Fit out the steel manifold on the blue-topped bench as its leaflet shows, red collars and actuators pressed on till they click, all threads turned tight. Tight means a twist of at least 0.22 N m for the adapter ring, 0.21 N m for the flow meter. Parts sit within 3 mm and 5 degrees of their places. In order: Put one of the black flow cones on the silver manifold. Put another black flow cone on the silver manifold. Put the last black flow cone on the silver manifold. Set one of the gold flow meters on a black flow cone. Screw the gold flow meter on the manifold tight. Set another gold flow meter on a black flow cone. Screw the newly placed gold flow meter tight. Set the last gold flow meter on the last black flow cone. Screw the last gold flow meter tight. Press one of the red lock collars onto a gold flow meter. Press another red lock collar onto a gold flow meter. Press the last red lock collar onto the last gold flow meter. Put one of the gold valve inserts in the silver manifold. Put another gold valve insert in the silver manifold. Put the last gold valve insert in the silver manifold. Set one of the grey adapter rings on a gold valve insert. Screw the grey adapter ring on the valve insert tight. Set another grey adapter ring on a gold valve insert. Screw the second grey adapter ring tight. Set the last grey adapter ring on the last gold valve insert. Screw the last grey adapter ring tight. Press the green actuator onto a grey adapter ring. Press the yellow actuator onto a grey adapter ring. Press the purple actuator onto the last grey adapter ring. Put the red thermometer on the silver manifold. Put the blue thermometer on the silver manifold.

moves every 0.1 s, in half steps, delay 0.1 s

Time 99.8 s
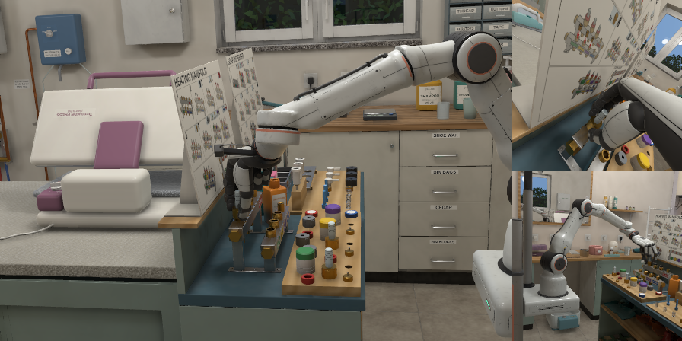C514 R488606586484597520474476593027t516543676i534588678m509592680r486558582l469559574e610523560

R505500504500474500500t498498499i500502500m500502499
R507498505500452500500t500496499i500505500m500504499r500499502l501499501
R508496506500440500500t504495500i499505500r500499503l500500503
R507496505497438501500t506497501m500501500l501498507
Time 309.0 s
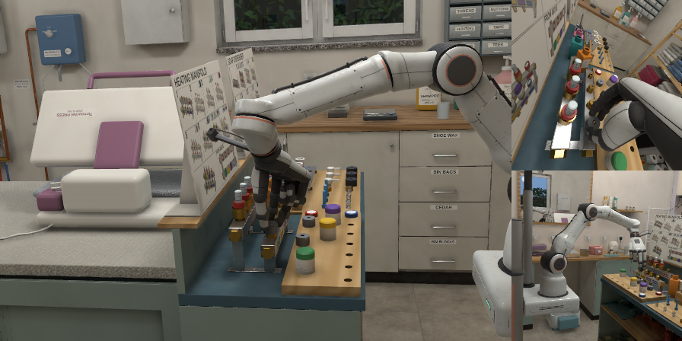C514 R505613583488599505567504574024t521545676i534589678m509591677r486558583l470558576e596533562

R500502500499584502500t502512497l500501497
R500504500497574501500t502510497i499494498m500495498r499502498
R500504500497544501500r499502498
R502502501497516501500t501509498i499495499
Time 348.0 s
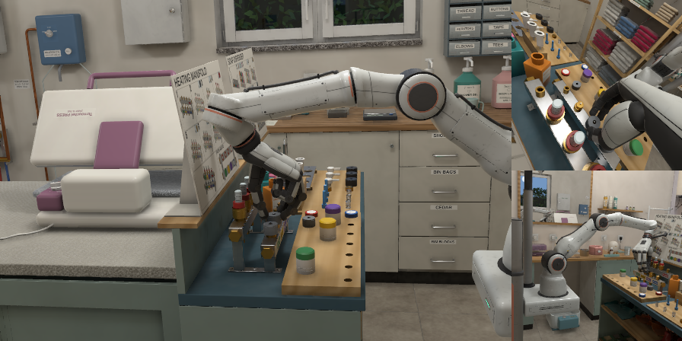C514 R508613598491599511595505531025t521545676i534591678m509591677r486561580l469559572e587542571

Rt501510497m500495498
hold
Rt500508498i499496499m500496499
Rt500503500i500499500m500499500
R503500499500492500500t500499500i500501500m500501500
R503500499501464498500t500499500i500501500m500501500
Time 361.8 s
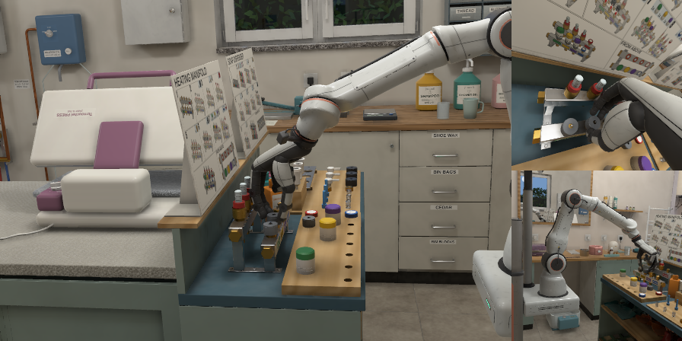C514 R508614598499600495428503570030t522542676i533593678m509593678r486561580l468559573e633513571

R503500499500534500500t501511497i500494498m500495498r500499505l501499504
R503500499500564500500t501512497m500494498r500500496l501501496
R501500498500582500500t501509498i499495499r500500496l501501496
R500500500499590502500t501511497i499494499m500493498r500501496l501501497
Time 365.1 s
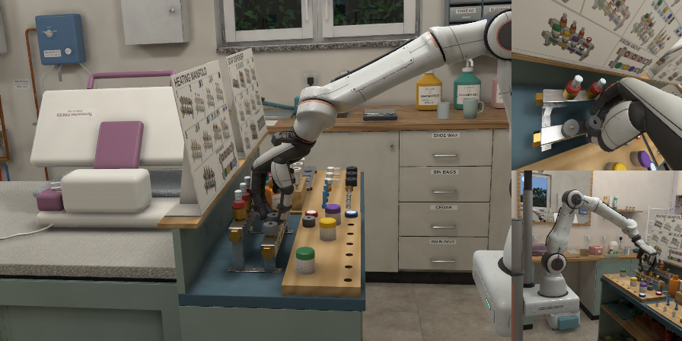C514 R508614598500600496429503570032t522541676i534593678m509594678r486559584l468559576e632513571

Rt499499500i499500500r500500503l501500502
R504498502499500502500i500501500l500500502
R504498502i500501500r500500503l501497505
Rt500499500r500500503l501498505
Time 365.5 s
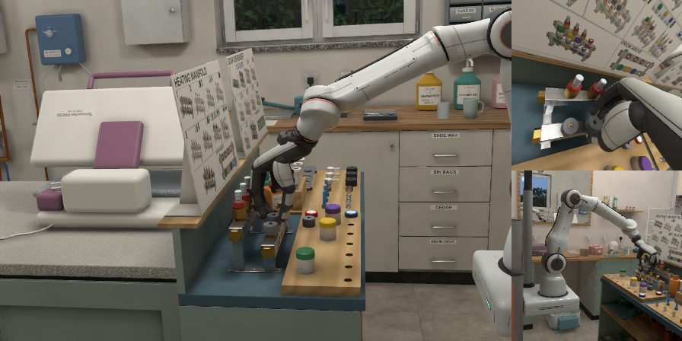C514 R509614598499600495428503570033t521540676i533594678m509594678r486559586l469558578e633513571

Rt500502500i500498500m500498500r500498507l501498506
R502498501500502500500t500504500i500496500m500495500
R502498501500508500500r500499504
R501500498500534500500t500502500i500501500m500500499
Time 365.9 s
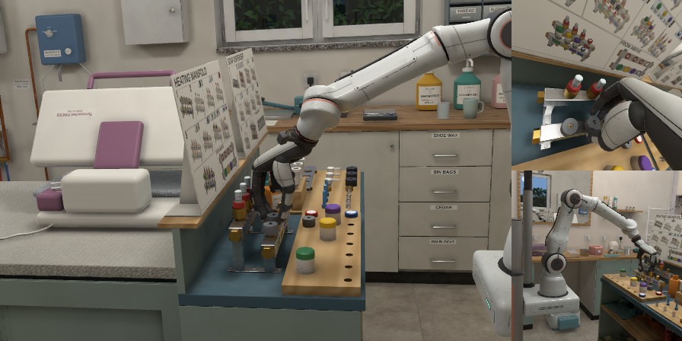C514 R508614598499600495429502571029t521542677i534592678m509592678r486557593l469555584e633513571

R501500498498562499500t501508498i499498499m500497498r500501497l501501498
R503500499499580502500t502515496i499494498m500494497r500500496l501501496
R503500499499590502500r500500496
R501498498499594502500t502515495i499493498m499493497r500500496l501501496
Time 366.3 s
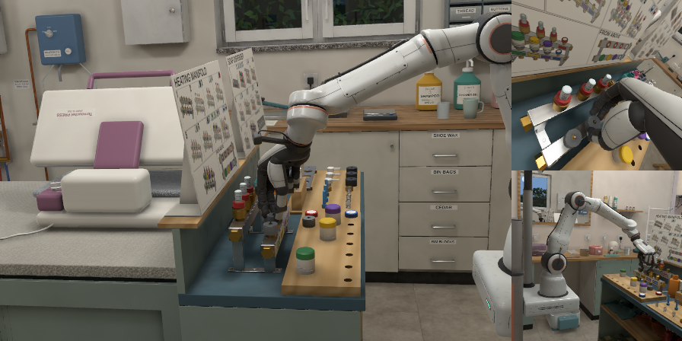C514 R508614598494600496479503598026t521544676i534591677m509592677r486557590l470556581e622516569

R500500500498596504500t502516495i499492498m499491497r500500496l501501497
R502500501500596504500t501515496r500501496l501501497
R502500501500598504500t502516496i499492498r500501496l500501497
R500500500500596504500r500501496l500501497
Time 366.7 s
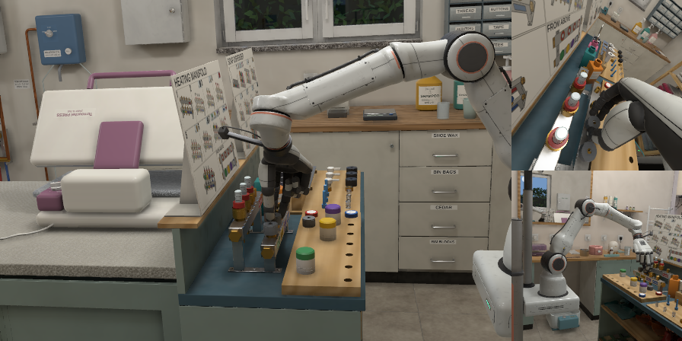C514 R508614598488599503550504586025t521544676i534590677m508591677r486558585l470558577e604526567

R500500500498592504500
R500500500497588501500t501515496i499494498m500493498r500501497l500501497
R500502500497578501500t501513496m500494498r499501497l500501497
R500502500497548501500i499495499r499502498
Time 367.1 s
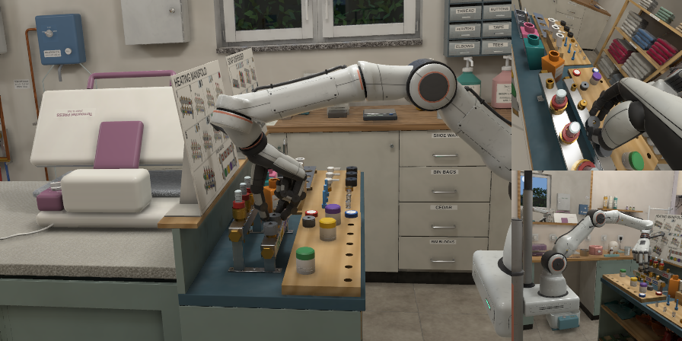C514 R508614598490599510593505538025t521544676i534590677m508591677r486559581l469559573e588540571

Rt501512497r499502498
Rm500495499r500502499
hold
R502500501500500500500t501509498i499496499m500496499
Rt500503499i500499499m500498499
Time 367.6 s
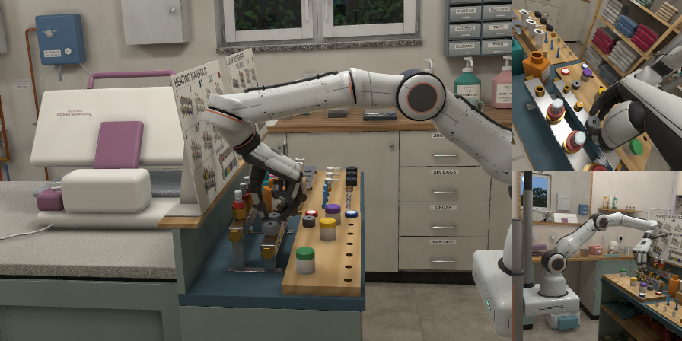C514 R508614598491599510595506531026t521544676i534591678m508591677r486561580l469559572e587543572

R502500501500492500500t500499500i500501500m500501500r500499500
R504500502500464500500t500499500i500501500
R504498502501432498500t500499500i500502500m500502500
R504496500501416498500
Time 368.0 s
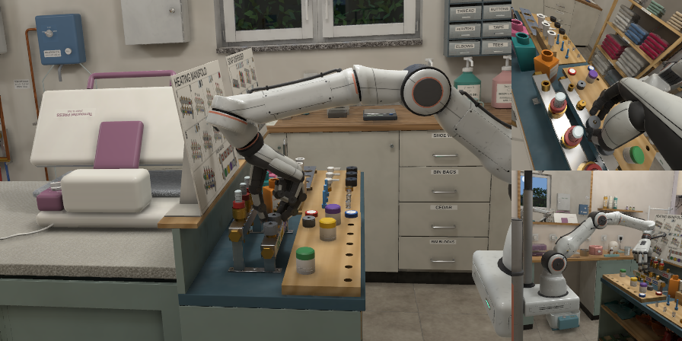C514 R508614598490599508583505555029t522542676i534592678m508593677r486560580l469559572e592536569

R504496502499408497500i500501500
R504494502500404496500
R502494501500402494500i500499500
R502494501500404494500m500499500
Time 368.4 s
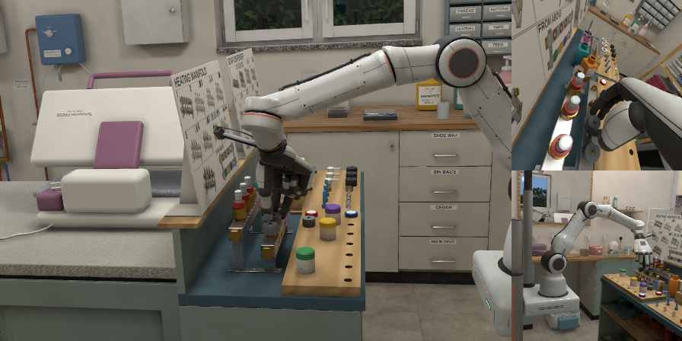C514 R508614598492600499527503596030t522542676i534593678m508593677r486560580l469559572e609523567

R502494501502406496500
R502494501501406498500
R504496502503408499500
R504496502501414503500m500499500
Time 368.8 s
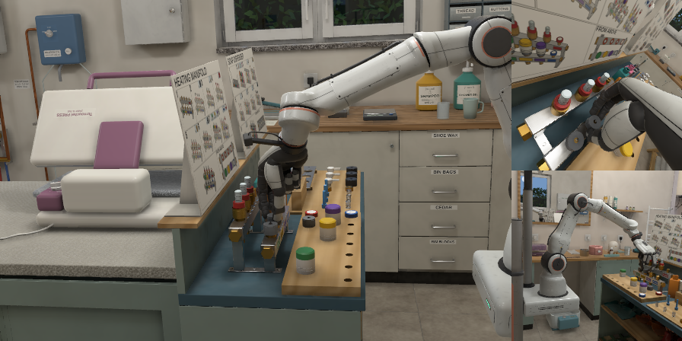C514 R508615598499600496457503590030t522542676i534593677m508593677r486560580l469559572e626515569

R504494502500426504500m500499500
R502492501500456504500l499500500
R502494501
Rm500498499
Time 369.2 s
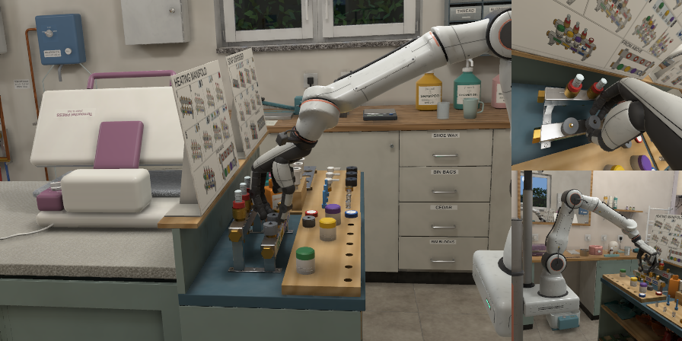C514 R508614598500600496428503569030t522542676i534593678m508593678r486560580l468559572e632513571

hold
Rt500502500m501500500r500497514l502496512
Rm501499500
R502498501500506500500t500509498i499497499m500496499r500499508l502498507
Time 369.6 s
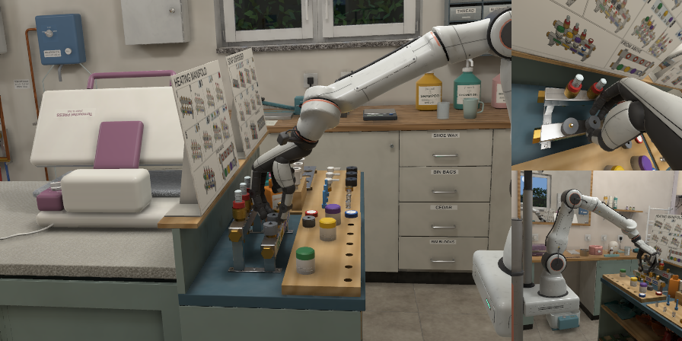C514 R509614598499600495429503570029t522543676i534593677m509593678r486556591l469555582e633513571

R502498501500534500500t501510497i499496499m500495498r500501496l501501497
R501498498498564499500t501510497i499496499r500500496l501501496
R501498498499582502500t501511497i499495499m500494498r500500496l501501496
R500500500499590502500t501513497i499494499m499492498r500501496l501501497
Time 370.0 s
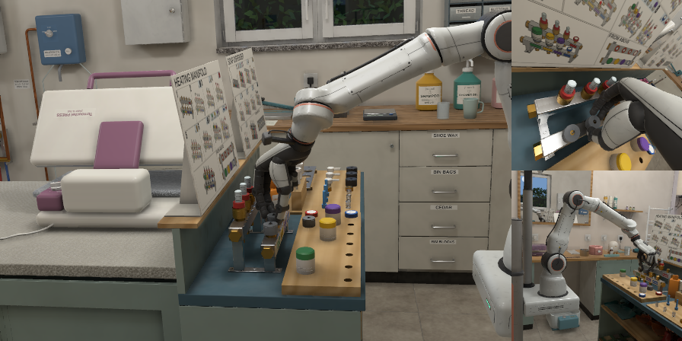C514 R508614598496600495463503593027t522545676i534592677m509593677r486557588l470557579e626515569

R502500501499594502500t501515496i499493498m499491497r500501496l501501497
R502500501498596504500t502517495i499492498r500501496l500501497
R503500499500596504500t502518494m500491496r499501496l500501497
R503500499500596504500t501518495l500501497
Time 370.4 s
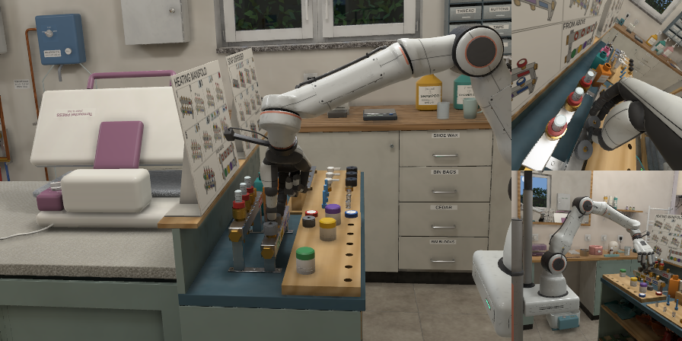C514 R508614598489599500533504594025t522545676i534591677m508592677r486558583l470558575e609523567

R503500499498596504500t501517495m500491497r499501497l500501498
R503500499499594502500
R503502499499590502500t501515495r500502499l500501499
R500502500497580501500t501515496i499494498m500492497r500502499
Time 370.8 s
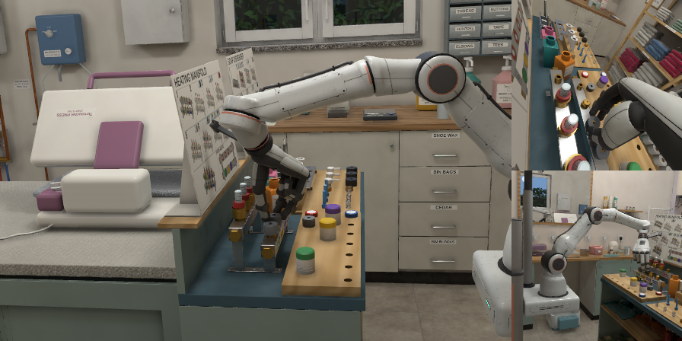C514 R508614598489599509587505550025t522545676i534591677m509592677r486559580l469559573e592537569

R500502500497548501500t501514496r500502499
R503502499
Ri499494499
hold
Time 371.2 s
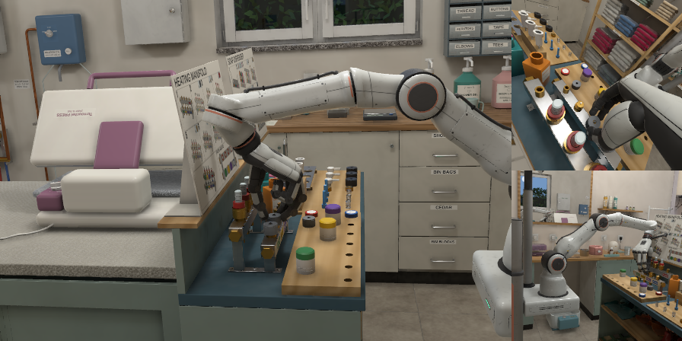C514 R508614598490599511595506531025t522545676i534591677m509592677r486561579l469560572e587542571

Rt501511497i499495499m500494498
Rt500504499i499498499m500498499
R503500499498492499500t500499500i500501500m500501500
R504500502499464497500t500499500i500501500m500501500
R504500500501432498500t500499500i500501500m500501500
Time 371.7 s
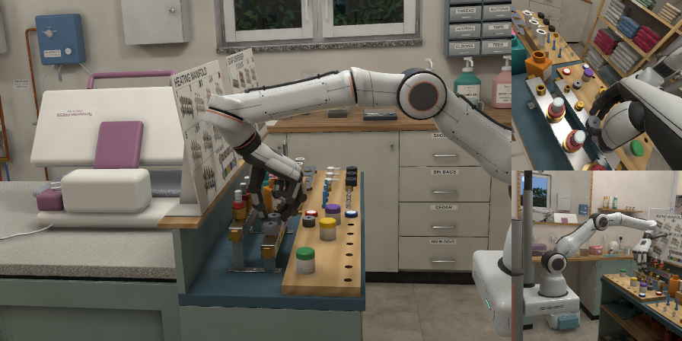C514 R508614598490599509591505542029t522543676i534592678m509593677r486561579l469560572e589540570

R504498500501414498500
R504494502500408496500
R503494503500406496500
R501494503500402496500
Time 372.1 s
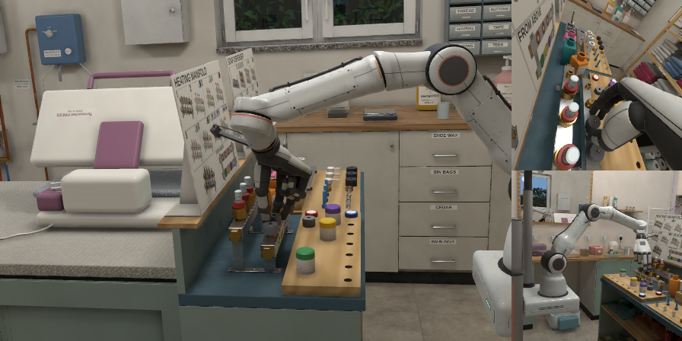C514 R508614598490600501545504589030t522542676i534593678m509594677r486561579l469560572e605526567

R502494501500402494500
R502496501502402494500i500498500
R504496502503404497500m500499500
R504496502502410501500
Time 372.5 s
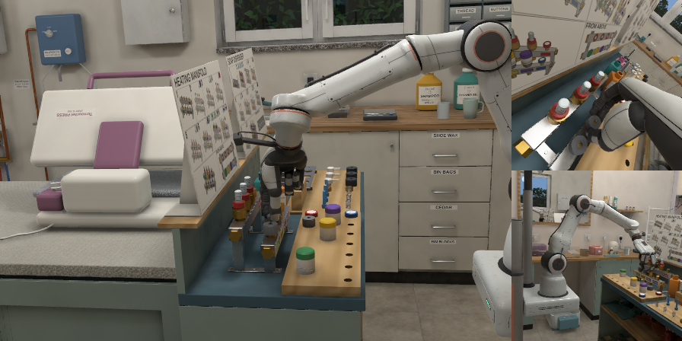C514 R508614598498600496473503596029t522542676i534592678m509594677r486561579l469560572e622517569

R504496502499414502500r501500500l499500500
R504494502499426502500i500499499
R504494502500456504500
Rr499500500l501500500
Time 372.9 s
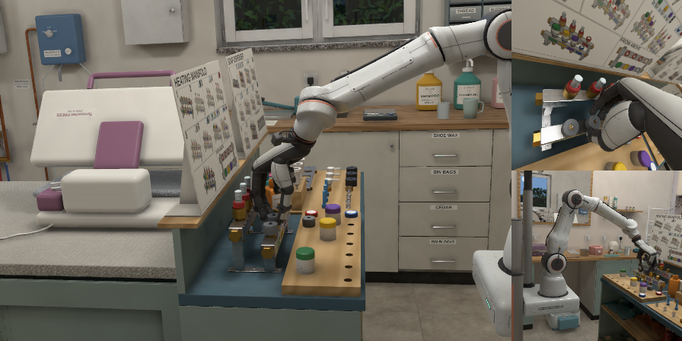C514 R509614598500600495429504570029t522542676i534592677m509593677r487561579l468560572e632513571

R502496501
hold
Ri499502501m500500501r500497514l502496513
Rt500504499i499500500m500498499l502496512
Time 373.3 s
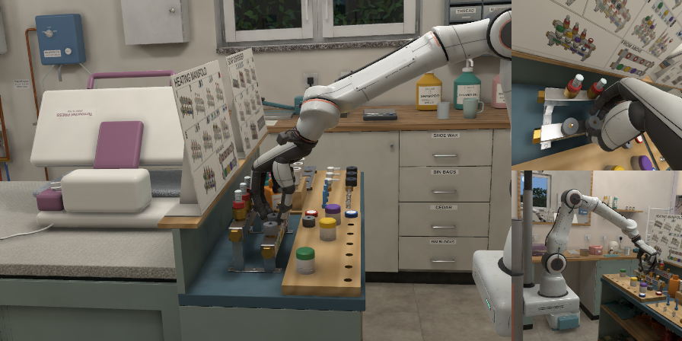C514 R508614598499600495429503570029t522542676i534592677m509593678r486560580l468560572e633513571

R502498501500506500500t501515496i498495499m500493497r500498508l501498507
R503498499500534500500t501518495i499492498m500491496r500500496l501501496
R501498498500562500500t501513497i499494499m500494498r500500496l501501496
R500500500500580500500t501514496i499493498m500493498r500500496l501501497
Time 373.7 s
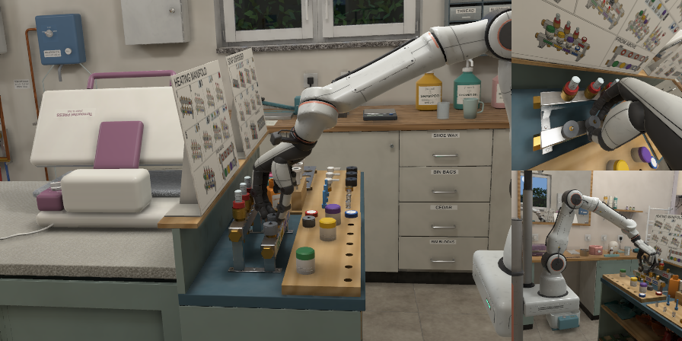C514 R509614598498600495442503581025t522546675i533592677m509592677r486557588l470557580e631513570

R500500500499590502500t501516495i499492498m500491497r500501496l500501497
R502500501498594504500t502518495
R502500501498596504500t502520494i499491498m499489497r499501496l500501497
R502500501498598504500m499490497r499501496l500501497
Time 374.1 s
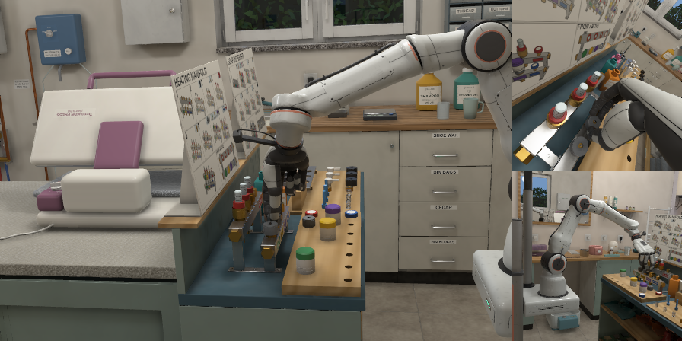C514 R508614598491600498515504599025t521545676i534590677m509592677r486558584l470558576e614521568

R503500499500598504500t502518495i498492498l500501497
R503502499501594503500t502516495i499493498m500492497r500501497l500501497
R501502498499594502500t502515496i499494498m500493497r500502498
R500502500499588502500t501513497i499495499m500494498
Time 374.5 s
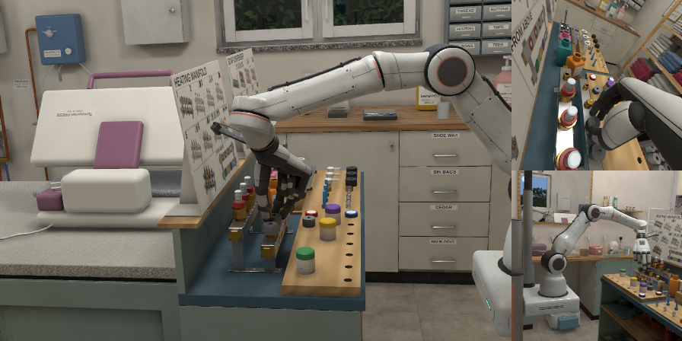C514 R508614598488599506571504570024t522545676i534590678m509592677r486559580l469559573e600530568

R500504500497580501500t501512497
R502504501497548501500t501511497
R502504501t501510497i499495498m500494498
Rt501509498i499496499m500495499
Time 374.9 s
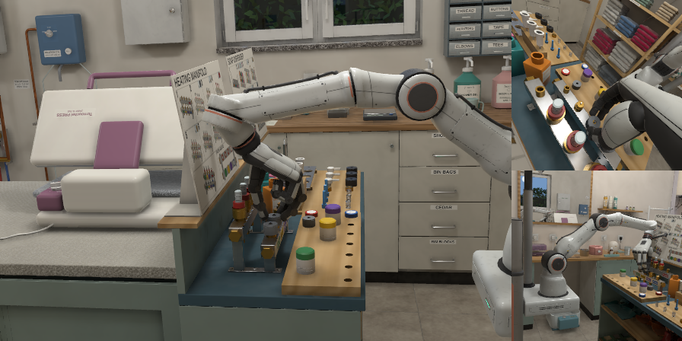C514 R508614598490599511595506530025t522545676i533591678m509592678r486560579l469560572e587542571

Ri499497499
Rt501507498m500497499
Rt500502499i500499499m500499499
R503502499498492499500t500499500i501500500m500501500
R504502500498462499500t500499500i500501500m500501500
R504500502501432498500t500499500i500502500m500502500
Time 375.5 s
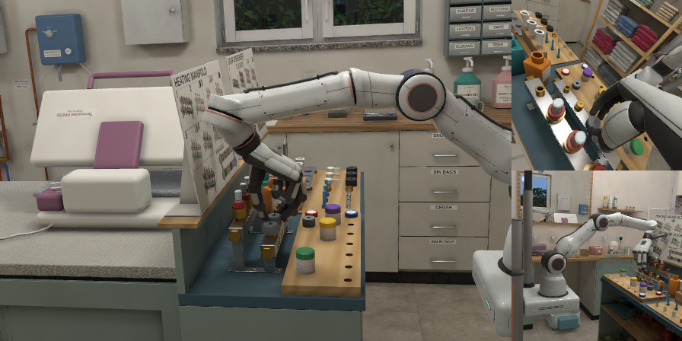C514 R508614598491599510594505533027t522544676i534591677m509593677r486560579l469560572e587542571

R504496500501416498500
R504496502500408496500
R504494502500404496500
R504494502500404494500i500499500m500499500
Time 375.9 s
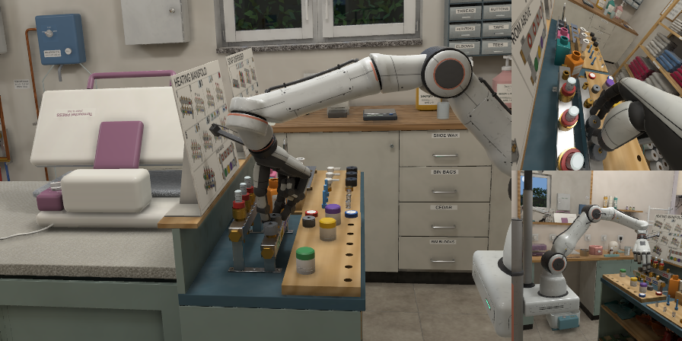C514 R508615598490599502552504585031t522542676i534593677m509594677r486560579l469560572e605526567

R504496502500404494500
R502496501502404496500
R502496501502404496500
R504496502501408498500
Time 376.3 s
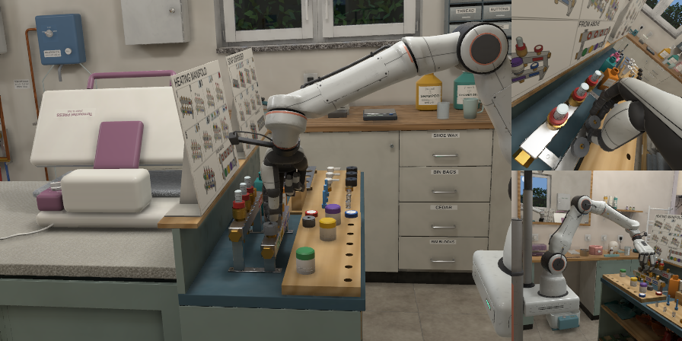C514 R508615598495600496491503600030t522542676i534593677m509594677r486560579l469560572e618518568

R504496502501414503500r501500500l499500500
R504494502500428504500m500499500
R504494502500458504500
Rr499500500l501500500
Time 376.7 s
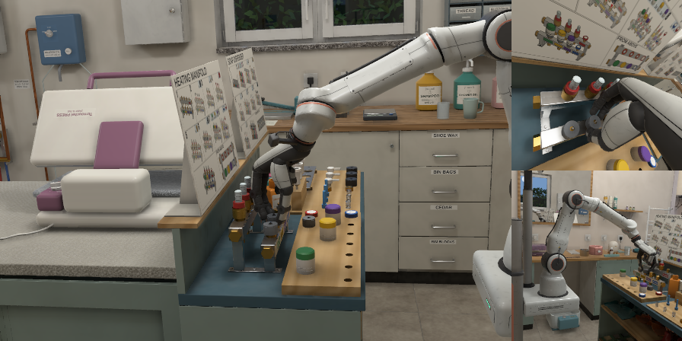C514 R508614598500600495430503572030t522542676i534593677m509594678r487560579l468559572e632513571

R502496501499498502500
hold
hold
Rm500497500r500497514l502496513
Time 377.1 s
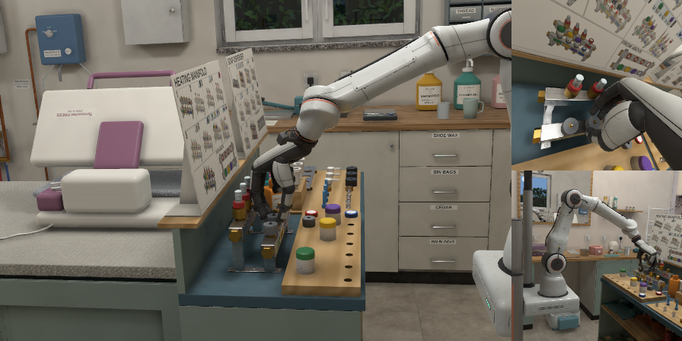C514 R508614598499600495428503570030t522542676i534593677m509594678r486560579l468560572e633513571

R502500501500508500500t499501500i500497500m500500501
R503500499500534500500m500501500
R503500499500562500500t500499500i500502500m500499499
R503500499499582502500t501509498i499498499m500494498r500500499l500500498
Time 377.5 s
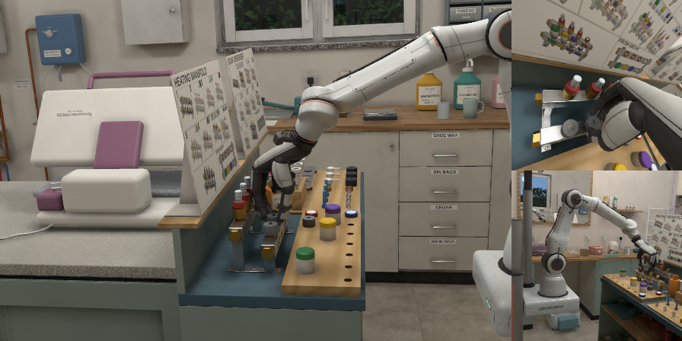C514 R508614598498600495442503581029t521543676i534591678m509594678r486557593l470555585e629514570

R500500500499590502500t502518495i498493498m500489497r500500496l501500496
R501500498499594502500t502524493i498489497m499487496
R501500498498596504500t502521494m499489496r500500496l501501496
R501502498500596504500i499491498m499489496r500500496l501501496
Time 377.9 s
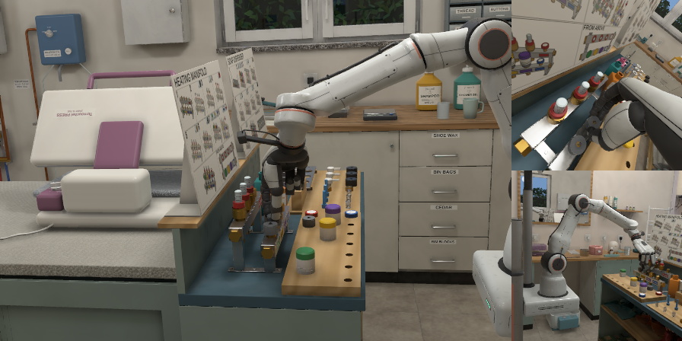C514 R508614598492600497507503600025t521545676i533591677m509591678r486557590l470556581e614521567

R503502499500596504500t502518495i499492498r500500496
R503502499498596504500t502516495i499493498m500490496r500501496l500501497
R500502500498592504500t502514496i499494498m500491497r500501496l500501497
R500504500499590502500t501512497i499495499m500493498r500501496l500501497
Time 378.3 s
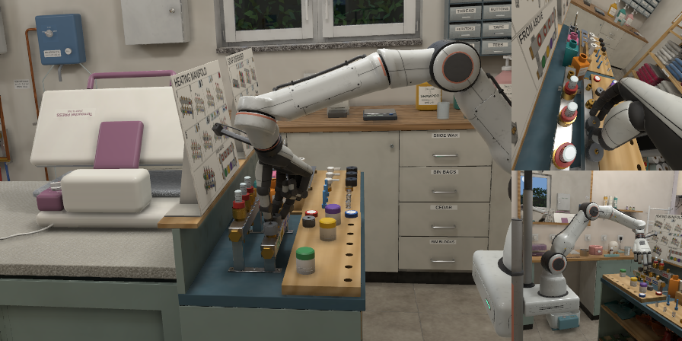C514 R508614598488599505565505576024t521545676i533590677m508591678r486557585l470557577e600529568

R500502500497578501500t501511497r499501496l500501497
R500504500496546500500t501511497i500496499
R500504500498516499500t501510498m500494498r499502498l500501498
Rt501509498i500497499l500501499
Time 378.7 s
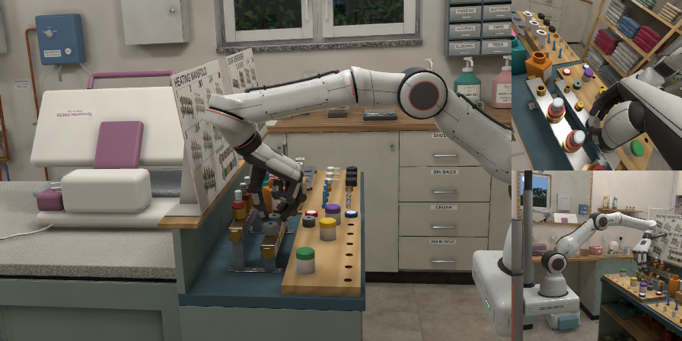C514 R508614598490599511595506530025t521545676i534591678m509591678r486558581l469558573e587543571

Rt501508498r500502499
R502502501t501506498i499498499m500496498
R502502501498498499500t500502500i500499500m500499500r499500500
R502502501498492499500t500499500i500501500m500501500r500499500
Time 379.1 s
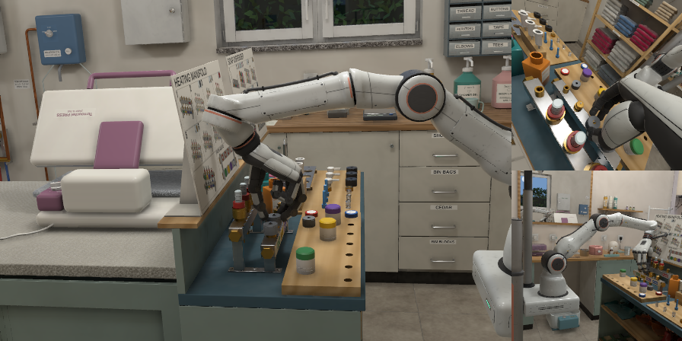C514 R508614598491599511595505531026t521544676i534591677m509592678r486560580l469559572e586543572

R502502501500464500500i500501500m500501500
R504502502500432500500t500499500i500502500m500502500
R504498500501416498500t500499500i500502500m500502500
R504496502500410496500
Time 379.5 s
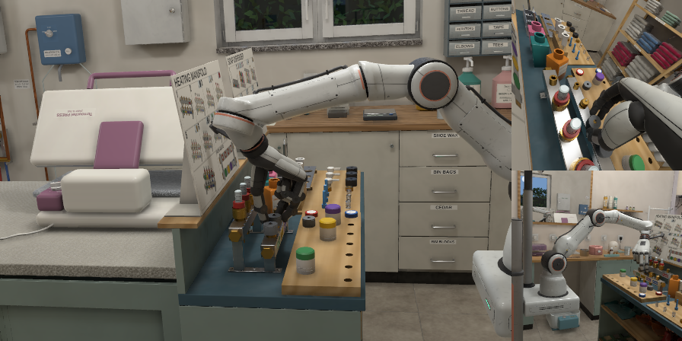C514 R508615598489599506573504568031t521542677i534593677m509594678r486559580l469559573e596533568

R504496502498408495500i500499500m500500501
R504496502500406496500m500499500
R502496501502404494500
R503496499502412494500
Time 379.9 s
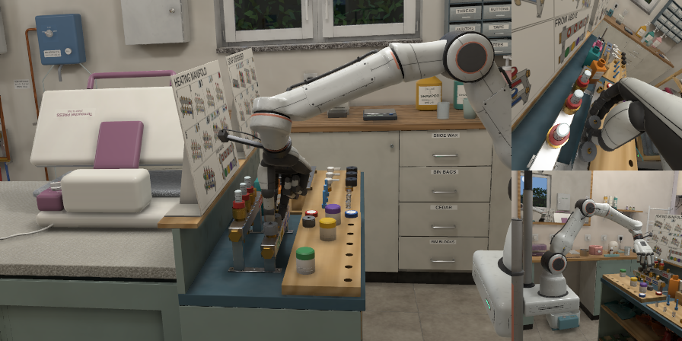C514 R508615598493600498511503599030t521542676i534592677m509594678r486559580l469559573e613521568

R503496499501446498500
R504496502501480503500
Ri500499500
hold
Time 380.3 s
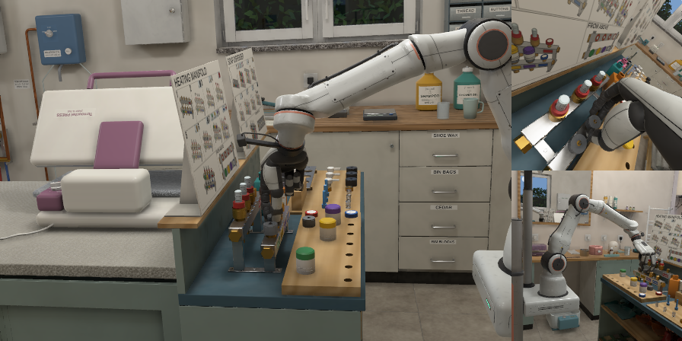C514 R508615598495600497486503599030t521542676i534593678m509594678r486559580l469559573e620518568

Rt500502500r500498514l501496512
R502498501500502500500t500504500i500496500
Rt500504500
R502498501500502500500t500501500i499501500m500499500
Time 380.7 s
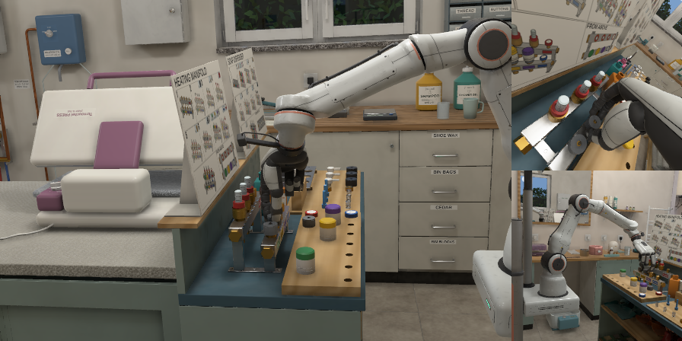C514 R508615598495600497487502599028t521543677i534591678m509594678r486557593l470555584e619518568

R502498501499510502500t501512497i499496499m500494498r500500498l501501499
R502498501498542504500t503524492i498490497m500488496r500500496l501501496
R502498501498576506500t504532488i498484495m499485494r500500496
R502500501500592506500r500500496l501501496
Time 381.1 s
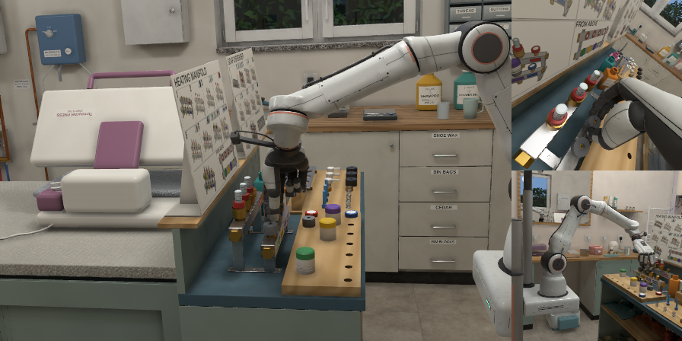C514 R508615598491600498518503598025t521545676i534590678m509592677r486557590l470556581e612521567

R502500501500594504500t504532488i497484495m499485494r500500496l501501497
R502498501500594504500r500501496l501501497
R502498501500592504500r500501496l500501497
R503500499499588502500r500501496l500500497
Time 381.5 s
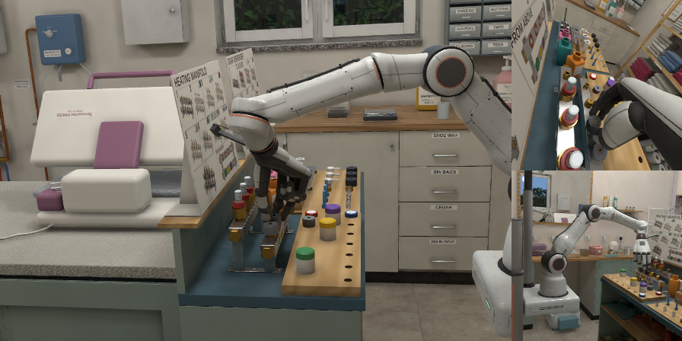C514 R507615598488599506572504570024t519546676i534590678m508592677r486558586l470557578e599530568

R503500499497578501500t508531489r499501496l500501497
R503500497496548500500i498487496r499501496l500501497
Rt511530490i498488496
Rt512529490r500502498l500501498
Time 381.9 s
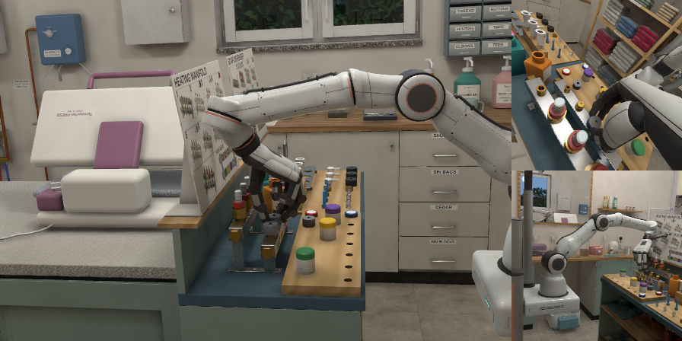C514 R507615599491599511595505531023t515546676i535588677m508592677r486559581l469559573e586543572

Rm500485495
Rt509522493i498491497m500489496
Rt503507498i499497499m500496499r500499500l500500501
R503500497499500502500t500499500i500501500m499500500l500499501
R503500497499498502500t500499500i500501500m500501500
R503500497500492500500t500499500i500502500m500502500
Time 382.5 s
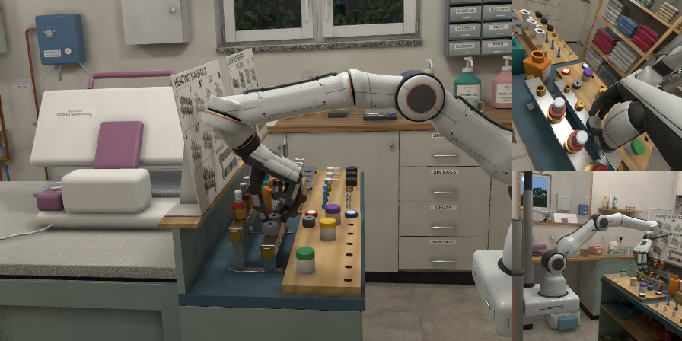C514 R507615598490599511595506531026t515544676i535590678m508593678r486559580l469559573e587542571

R504500500501464498500t500498500i499502500m500503500
R504498502501430498500i499502500
R504494502499412497500t500498500
R504494502500406496500t500499500m500499500
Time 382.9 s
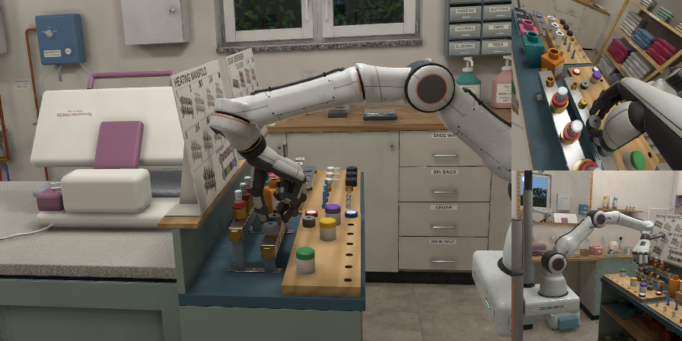C514 R508615598489599506578505563031t515542676i534593678m508596678r486559580l469559573e597532568

R504496502500402496500t502498500m500497500r500499503l501500502
R504496502500408496500t504498500m501498500l501498505
R503494499502442496500r500499508l501499504
Rt503499501i499501500r500499506l501497505
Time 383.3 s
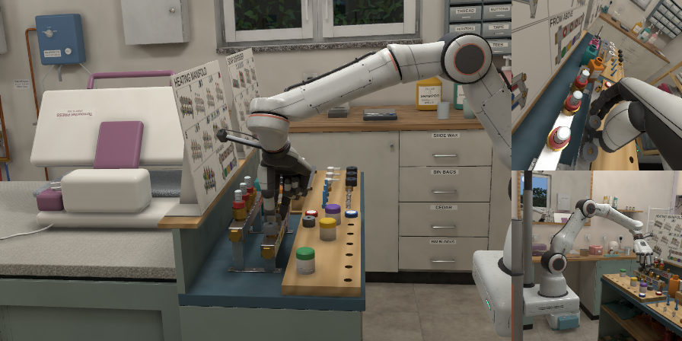C514 R508615598492600499526504597032t517540676i534593678m508594678r486558583l469558575e610523567

Rt502499501l501497504
R502498501499500502500r500500503l501498504
Rt502499500r500500503
Rr500500503
